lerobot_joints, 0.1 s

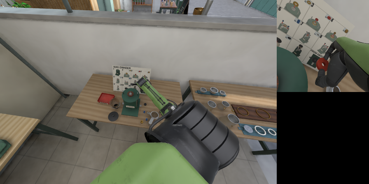R joints 12 28 80 -67 51, 520 -438 193, 0 0 -100, 64 -77 0, 17, tips 17 24 106, 17 68 108, 6 44 63, -10 43 56. Torso joints 887. Base. Head -40 53. Camera 107 -48 893, 46 -38 -80, -64 -77 0
{"j1.pos": 11.5, "j2.pos": 28.1, "j3.pos": 79.7, "j4.pos": -67.1, "j5.pos": 50.7, "grip.pos": 18, "thumb_x.pos": 17.0, "thumb_y.pos": 24.2, "thumb_z.pos": 106.4, "index_x.pos": 17.4, "index_y.pos": 68.1, "index_z.pos": 108.0, "middle_x.pos": 6.3, "middle_y.pos": 44.4, "middle_z.pos": 62.8, "ring_x.pos": -10.5, "ring_y.pos": 42.9, "ring_z.pos": 56.2, "t1.pos": 886.6, "forward.pos": 0.0, "left.pos": 0.0, "turn_left.pos": 0.0, "pan.pos": -40.1, "tilt.pos": 53.2}

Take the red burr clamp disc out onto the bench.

{"j1.pos": 6.0, "j2.pos": 28.9, "j3.pos": 77.2, "j4.pos": -59.2, "j5.pos": 53.1, "grip.pos": 2, "thumb_x.pos": 16.5, "thumb_y.pos": 26.4, "thumb_z.pos": 105.0, "index_x.pos": 18.4, "index_y.pos": 61.7, "index_z.pos": 105.6, "middle_x.pos": 6.3, "middle_y.pos": 44.5, "middle_z.pos": 62.8, "ring_x.pos": -10.4, "ring_y.pos": 42.1, "ring_z.pos": 56.7, "t1.pos": 886.7, "forward.pos": -0.1, "left.pos": 0.0, "turn_left.pos": 0.0, "pan.pos": -39.9, "tilt.pos": 53.3}
